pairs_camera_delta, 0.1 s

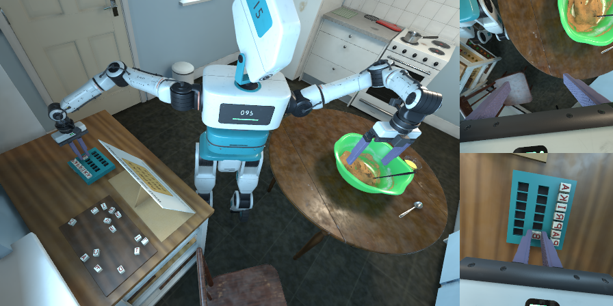R -723 11 1135, -3 70 71, -62 55 -57, 22. L 492 27 817, -12 64 75, 99 2 14, 128. Base. Camera 1003, 12 -64 -75

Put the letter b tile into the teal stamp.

R: position x=+0 y=+2 z=+3 grip=-12 | L: position x=+0 y=+0 z=+0 | base forward=+0 left=+0 turn_left=+0.0
